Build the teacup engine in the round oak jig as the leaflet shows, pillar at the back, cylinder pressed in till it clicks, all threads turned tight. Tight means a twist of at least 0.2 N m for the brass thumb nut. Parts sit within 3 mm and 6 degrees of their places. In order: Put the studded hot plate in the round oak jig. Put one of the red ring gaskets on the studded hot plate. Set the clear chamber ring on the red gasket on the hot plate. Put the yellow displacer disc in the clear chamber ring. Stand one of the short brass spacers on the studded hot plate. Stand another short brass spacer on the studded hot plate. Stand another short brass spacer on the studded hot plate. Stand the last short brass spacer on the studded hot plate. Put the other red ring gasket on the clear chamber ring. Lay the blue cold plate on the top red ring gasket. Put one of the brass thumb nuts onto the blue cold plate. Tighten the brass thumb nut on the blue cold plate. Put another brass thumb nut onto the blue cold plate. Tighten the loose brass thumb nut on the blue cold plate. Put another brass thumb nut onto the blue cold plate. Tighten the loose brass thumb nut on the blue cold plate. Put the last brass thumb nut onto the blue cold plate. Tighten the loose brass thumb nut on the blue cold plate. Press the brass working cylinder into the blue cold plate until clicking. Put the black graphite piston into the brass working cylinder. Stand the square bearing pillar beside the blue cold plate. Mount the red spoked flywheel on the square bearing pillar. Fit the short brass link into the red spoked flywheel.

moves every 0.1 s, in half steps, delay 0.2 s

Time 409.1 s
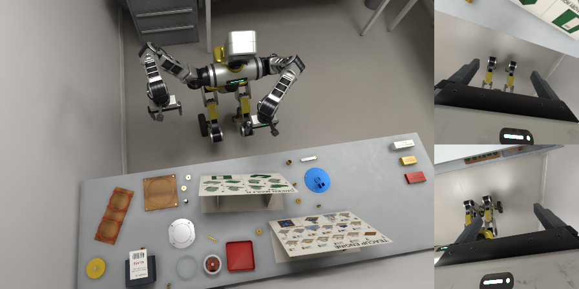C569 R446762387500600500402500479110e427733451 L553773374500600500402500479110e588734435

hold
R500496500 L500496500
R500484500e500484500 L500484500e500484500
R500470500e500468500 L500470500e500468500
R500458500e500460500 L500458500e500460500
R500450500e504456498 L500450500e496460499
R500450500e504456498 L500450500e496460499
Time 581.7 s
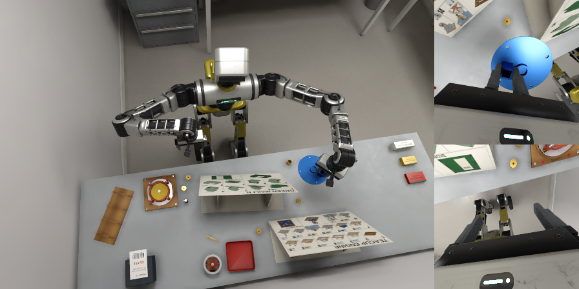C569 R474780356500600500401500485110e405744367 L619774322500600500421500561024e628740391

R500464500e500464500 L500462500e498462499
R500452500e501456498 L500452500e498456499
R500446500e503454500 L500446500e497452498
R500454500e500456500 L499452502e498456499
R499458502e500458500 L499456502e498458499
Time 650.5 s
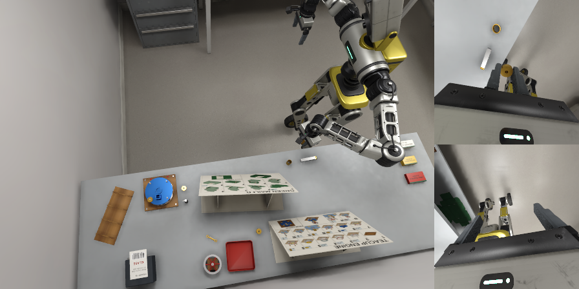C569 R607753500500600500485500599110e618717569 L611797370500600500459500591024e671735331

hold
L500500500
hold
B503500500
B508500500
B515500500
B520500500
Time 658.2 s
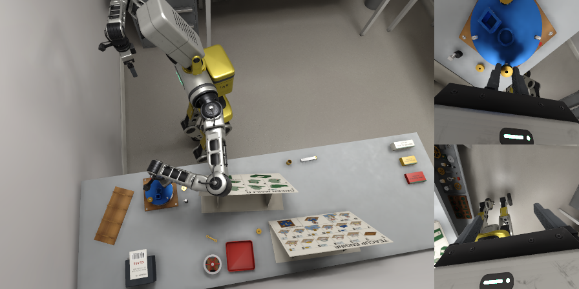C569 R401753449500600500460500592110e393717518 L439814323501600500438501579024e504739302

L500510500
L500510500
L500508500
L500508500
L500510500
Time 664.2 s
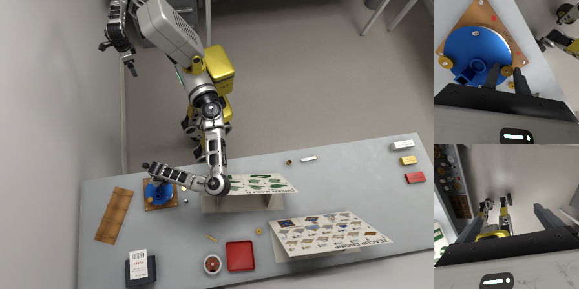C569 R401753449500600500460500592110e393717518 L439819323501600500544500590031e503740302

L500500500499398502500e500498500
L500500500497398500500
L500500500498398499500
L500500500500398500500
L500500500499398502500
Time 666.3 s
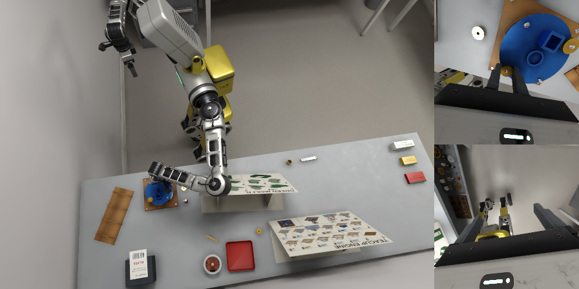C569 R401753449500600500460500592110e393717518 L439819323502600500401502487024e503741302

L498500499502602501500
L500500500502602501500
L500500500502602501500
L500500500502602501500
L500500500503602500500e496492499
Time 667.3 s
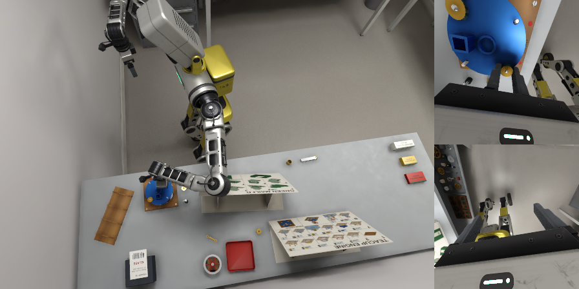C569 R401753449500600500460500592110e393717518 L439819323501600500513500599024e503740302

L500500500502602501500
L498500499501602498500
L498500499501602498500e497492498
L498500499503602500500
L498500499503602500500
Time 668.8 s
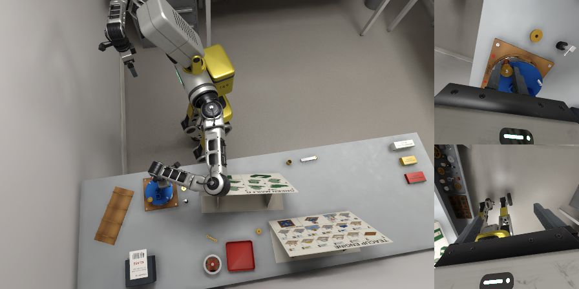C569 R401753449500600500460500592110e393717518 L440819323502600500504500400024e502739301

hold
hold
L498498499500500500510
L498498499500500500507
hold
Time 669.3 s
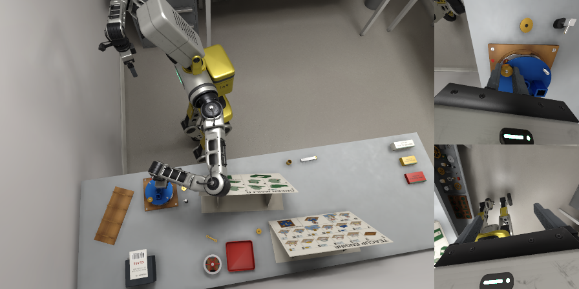C569 R401753449500600500460500592110e393717518 L439819323501600499494499400033e502739301

hold
L502500501500476500500
L502502501500436500500
L500502500500408500500e501496498
L500500500500398500500
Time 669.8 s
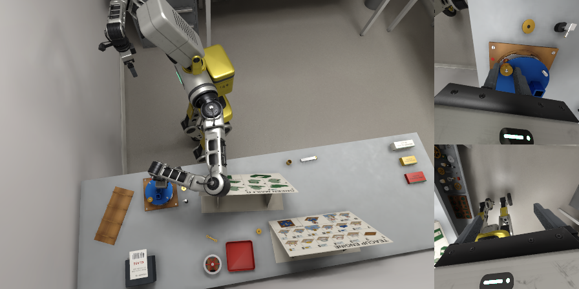C569 R401753449500600500460500592110e393717518 L439819323501600500517500401031e503739301

L499498502497398500500
L502500501497398500500
L500500500500398500500
L500500500500398500500
L500502500498398499500e498498499
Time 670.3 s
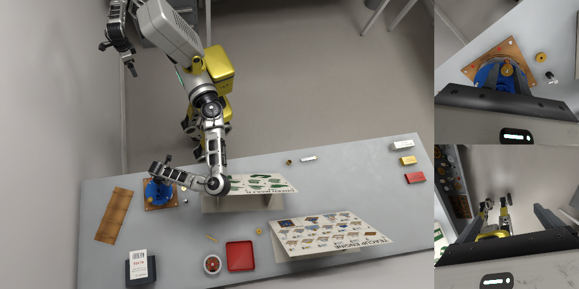C569 R401753449500600500460500592110e393717518 L439819323501600500591499458031e503739302

L500500500498398499500
L498500499497398500500
L500500500497398500500
L500500500500400500500
L500500500500400500500e500500500
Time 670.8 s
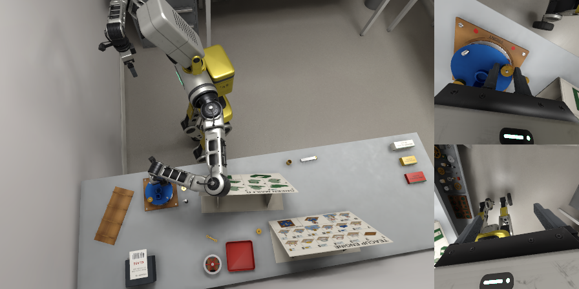C569 R401753449500600500460500592110e393717518 L439819323501600500581499559031e503740302

L500500500499398502500
L500500500499398502500
L500500500498398499500
L500500500498398499500e496498499
L500500500500398500500
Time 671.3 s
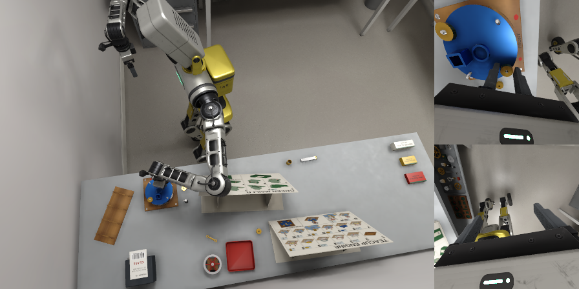C569 R401753449500600500460500592110e393717518 L439819323501600500507500600031e503740302

L500500500500398500500
L500500500498398499500
L500500500497398500500
L500500500499398502500e503496500
L500500500499398502500
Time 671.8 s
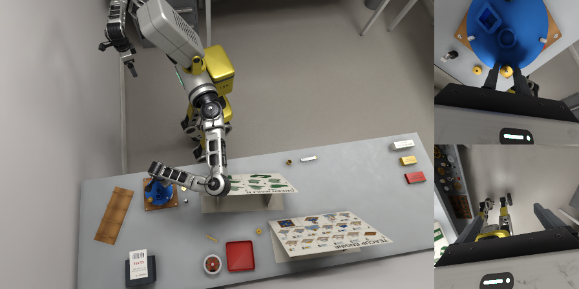C569 R401753449500600500460500592110e393717518 L439819323501600500416501555031e503741302

L500500500500398500500
L502500501500398500500
L500500500498422499500
L500500500498464499500
L500500500500490500500
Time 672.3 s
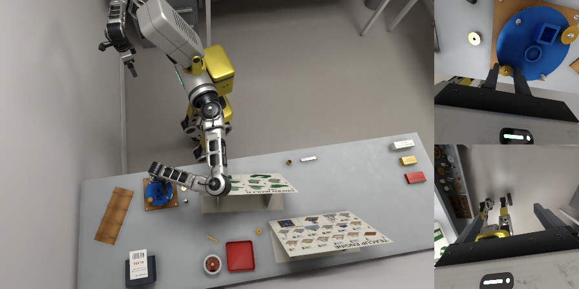C569 R401753449500600500460500592110e393717518 L439819323501600500403501478031e503741302

hold
L500500500500502500485
hold
hold
hold
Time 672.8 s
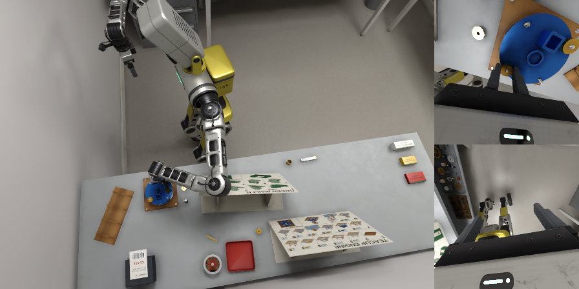C569 R401753449500600500460500592110e393717518 L439819323502600500403502474024e503741302

L498500499500522500500
L498500499502564501490
L498500499502592501500
L498500499502600501500e498492499
L498500499502602501500
L498500499502604501500
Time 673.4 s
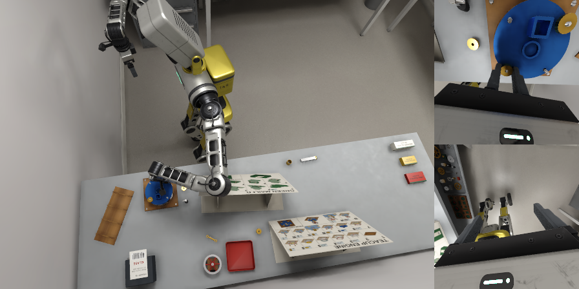C569 R401753449500600500460500592110e393717518 L439819323501600500403501524024e503740302

L498500499502602501500
L498500499502602501500
L498500499502602501500
L498500499503602500500
L498500499503602500500e496492499
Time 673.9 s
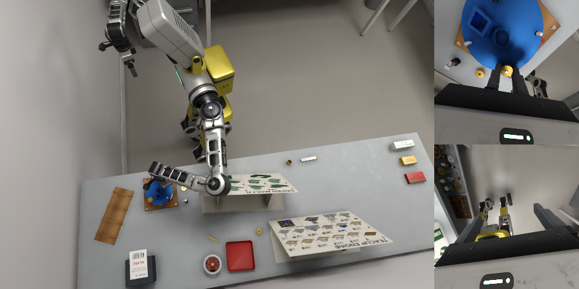C569 R401753449500600500460500592110e393717518 L439819323501600500465501594024e503740302

L498500499503602500500
L498500499502602501500
L500500500502602501500
L498500499503602500500
L497500500503602500500
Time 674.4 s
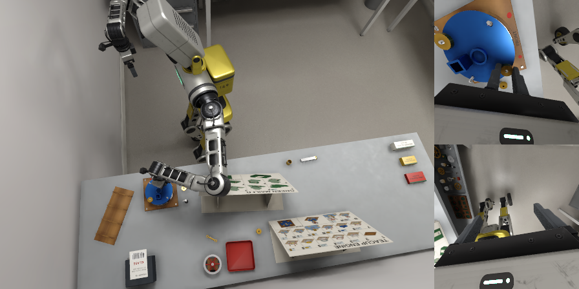C569 R401753449500600500460500592110e393717518 L439819323501600499557500582024e503740302

L499500502503602500500
L500500500501602498500e497490498
L500500500501602498500
L500500500501602498500
L500500500501602498500
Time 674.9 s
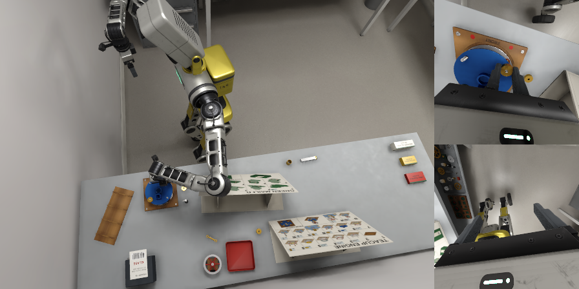C569 R401753449500600500460500592110e393717518 L439819323501600500600499499024e503739301

L500498500501602498500
L500498500501602498500
L500500500501602498500
L500498500501602498500
L500498500501602498500e496494499
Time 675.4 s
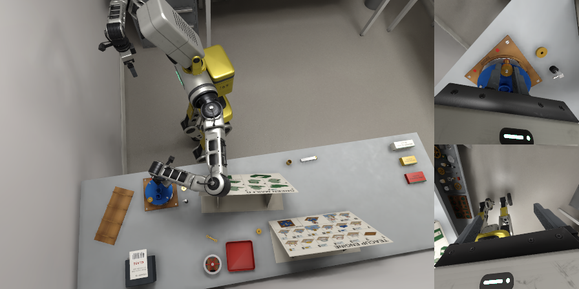C569 R401753449500600500460500592110e393717518 L439819323501600500548499412024e503739301

L500498500503578500500
L500498500503538500500
hold
hold
L499500502500500500510
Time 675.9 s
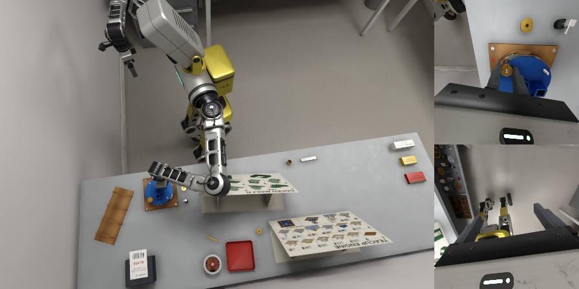C569 R401753449500600500460500592110e393717518 L439819323501600500494500400024e503738301

L500500500500500500507
L500500500501492498500
L500500500500456500500
L500500500500418500500
L502500501500402500500
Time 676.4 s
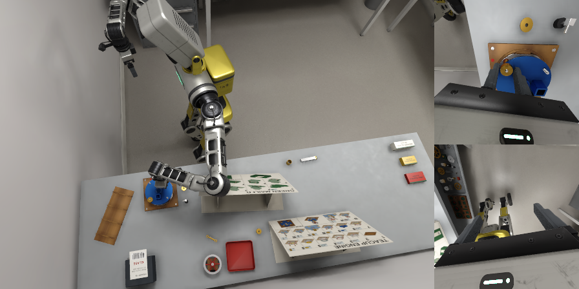C569 R401753449500600500460500592110e393717518 L439819323501600500508500400031e502738301

L500500500499398502500e500498500
L500500500497398500500
L500500500498398499500
L502502501500398500500
L500500500500398500500
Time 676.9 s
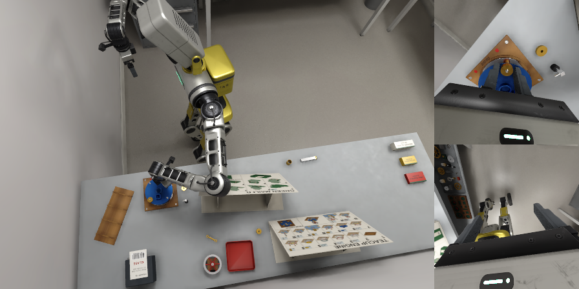C569 R401753449500600500460500592110e393717518 L439819323501600500581499441031e503739301

L500500500498398499500
L498500499498398499500e498498499
L500500500499398502500
L500500500499398502500
L500500500498398499500
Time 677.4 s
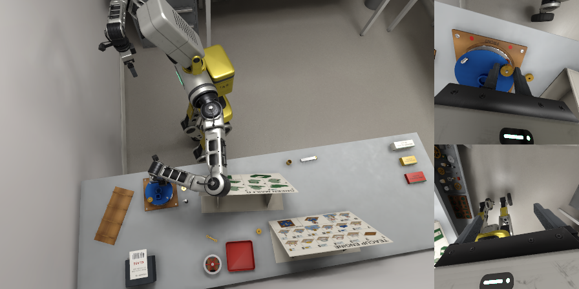C569 R401753449500600500460500592110e393717518 L439819323501600500591499542031e503739302

L500500500498398499500
L500500500500400500500e497498500
L500500500500398500500
L500500500497398500500
L500500500498398499500
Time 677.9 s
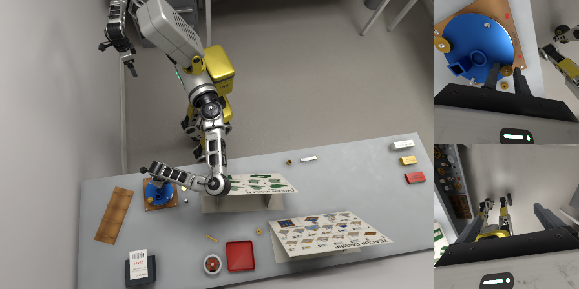C569 R401753449500600500460500592110e393717518 L439819323501600500526500597031e503740302

L500500500500398500500
L500500500499398502500
L500500500497398500500e498494499
L500500500498398499500
L500500500500398500500
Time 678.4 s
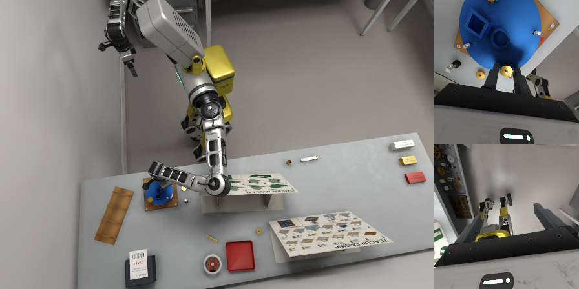C569 R401753449500600500460500592110e393717518 L439819323501600500435501576031e503740302

L502500501500398500500
L500500500499398502500
L500500500497406500500
L500500500498442499500
L500500500500480500500
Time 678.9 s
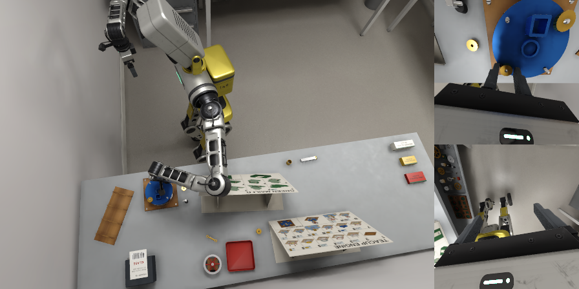C569 R401753449500600500460500592110e393717518 L439819323501600500402501482031e504741302

hold
L500500500500500500485
hold
hold
hold
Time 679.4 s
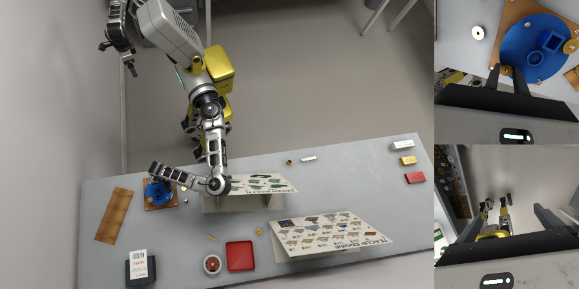C569 R401753449500600500460500592110e393717518 L439819323501600500404501473024e504741302

L498500499500508500500
L498500499500544500500
L498500499502582501500
L498500499503598500500e498494499
L498500499503602500500
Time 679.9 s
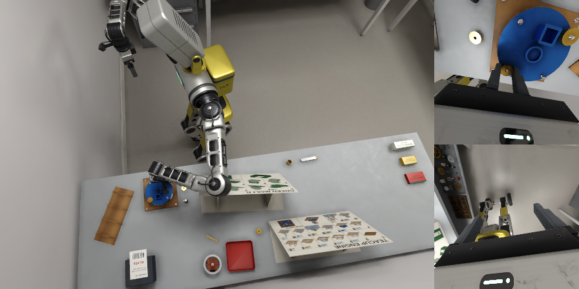C569 R401753449500600500460500592110e393717518 L439819323501600500400501505024e504741302

L498500499500602500500
L498500499500602500500
L498500499502602501500
L498500499502604501500e498492499
L498500499502604501500
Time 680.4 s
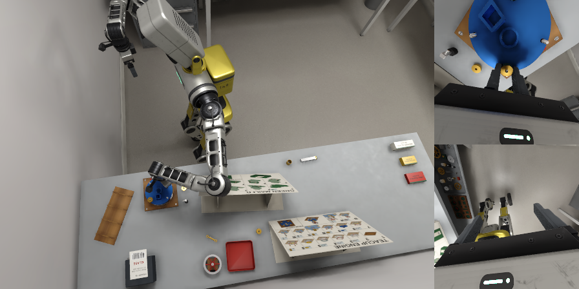C569 R401753449500600500460500592110e393717518 L440819323501600500455501589024e503741302

L497500500503602500500
L497500500503602500500
L497500500502602501500
L497500500502602501500
L497498500503602500500
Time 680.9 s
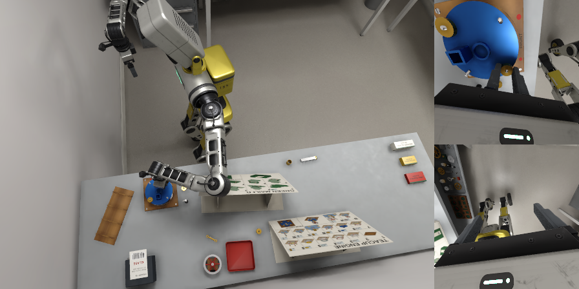C569 R401753449500600500460500592110e393717518 L439819323501600499540500592024e503740302

L499498502503602500500e498492499
L500500500503602500500
L500500500503602500500
L500500500503602500500
L500498500501602498500
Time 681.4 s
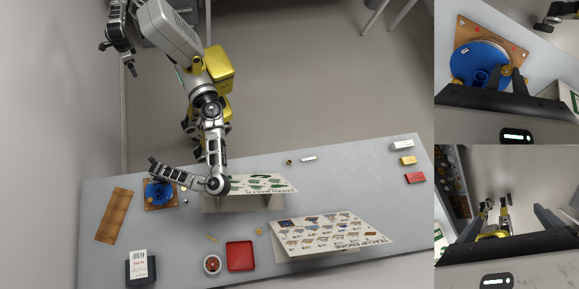C569 R401753449500600500460500592110e393717518 L439819323501600500598499519024e503739302

L500498500501602498500
L500498500501602498500e496496499
L500498500501602498500
L500498500500602500500
L500498500500602500500
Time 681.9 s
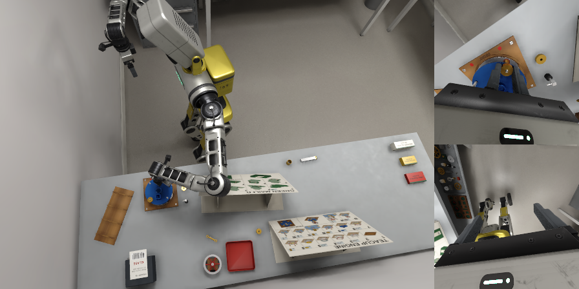C569 R401753449500600500460500592110e393717518 L439819323501600500571499430024e503739301

L500498500503602500500e496492499
L500498500503596500500
L499498502502560501500
hold
hold
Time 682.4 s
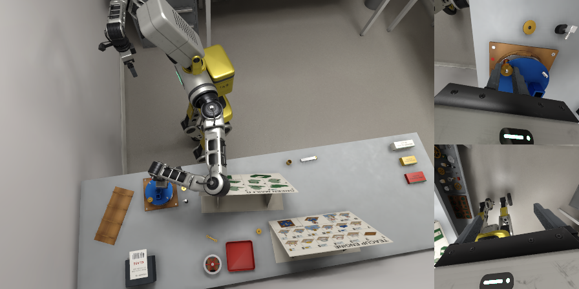C569 R401753449500600500460500592110e393717518 L439819323501600500495500400024e502738301

L500498500
L500498500500500500510
L500498500500500500507
hold
hold
L500502500500492500500
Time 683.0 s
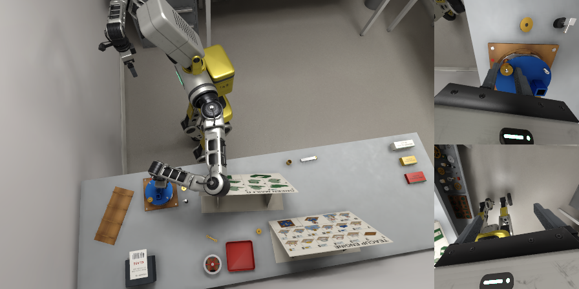C569 R401753449500600500460500592110e393717518 L439819323501600499495499400031e502738301

L500500500500458500500
L500500500500420500500
L500500500500402500500
L502502501498398499500
L500500500498398499500
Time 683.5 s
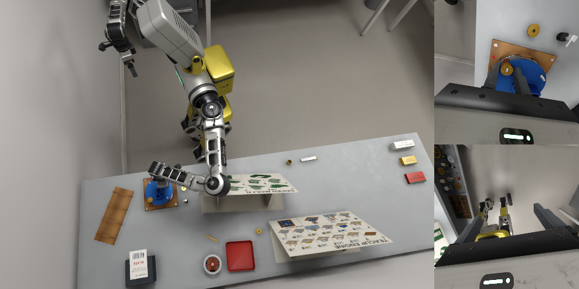C569 R401753449500600500460500592110e393717518 L439819323501600500535500406031e503739301

L500500500500398500500e501494498
L500500500499398502500
L500500500497398500500
L502500501498398499500
L500500500498398499500
